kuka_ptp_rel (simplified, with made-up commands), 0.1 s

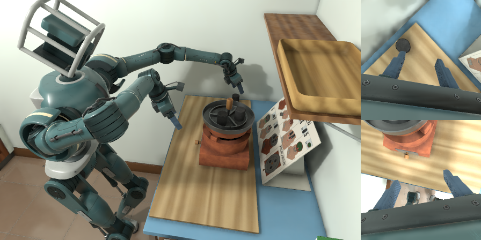R joints 122 17 -99 112 -85 70 -108, 407 32 264, 39 18 -90, 40 -91 -1, 90. L joints 96 45 -107 46 -94 61 -142, 661 508 143, 38 25 -89, 55 -84 0, 62. Torso joints 383. Base. Camera 574 -750 876, -15 78 -61, 98 17 -2

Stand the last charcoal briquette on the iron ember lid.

L: PTP_REL {A1 -2.00, A2 -0.60, A3 0.73, A4 -3.94, A5 0.93, A6 -1.76, A7 -2.54}
